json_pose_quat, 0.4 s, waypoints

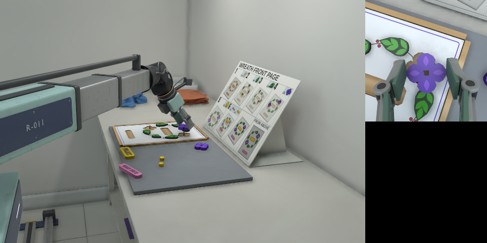R 654 680 68, 53 20 -82, 35 -94 0, 50. Base. Camera 252 -558 476, 29 91 -30, 95 -30 2
{"arm": {"position": [0.654, 0.680, 0.068], "rotation": [0.052, -0.940, -0.170, -0.292], "gripper": 0.050}, "base": [0.000, 0.000, 0.000]}

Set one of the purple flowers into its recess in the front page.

{"arm": {"position": [0.657, 0.692, 0.056], "rotation": [0.054, -0.941, -0.165, -0.290], "gripper": 0.048}}
